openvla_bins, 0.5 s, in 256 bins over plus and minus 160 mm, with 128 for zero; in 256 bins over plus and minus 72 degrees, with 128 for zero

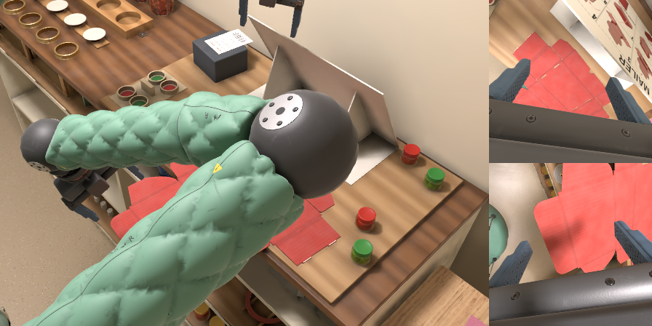R -257 63 1065, 33 44 83, 73 -68 8, 110. L 52 -296 1149, -5 61 79, 96 25 -13, 101. Base. Camera 939, 1 -69 -72

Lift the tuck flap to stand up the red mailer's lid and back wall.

129 128 128 128 128 128 255 56 193 183 124 96 86 220 128 128 128
